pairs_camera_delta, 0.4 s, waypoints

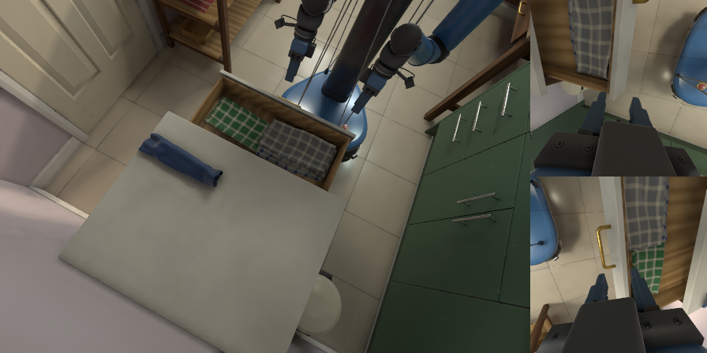R 91 -353 836, -22 61 77, -31 70 -64, 40. L 315 -240 820, -28 58 77, 45 -63 63, 40. Base. Camera 1521, 8 -30 -95

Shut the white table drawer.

R: position x=-1 y=+2 z=+0 rotation rx=+0.2 ry=+0.1 rz=+0.0 | L: position x=-1 y=+2 z=+0 rotation rx=+0.2 ry=+0.1 rz=+0.0 | base forward=+2 left=+0 turn_left=+0.0
